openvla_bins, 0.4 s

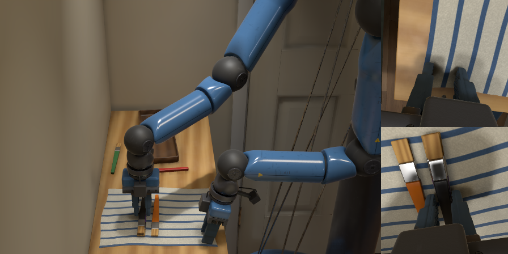R -130 223 1469, -1 85 52, -100 0 -2, 21. L 44 276 1403, -25 83 50, -2 -52 86, 30. Base. Camera 978, 1 -86 -52

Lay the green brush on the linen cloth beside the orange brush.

124 95 125 127 128 129 82 128 128 128 128 128 128 83 128 128 128
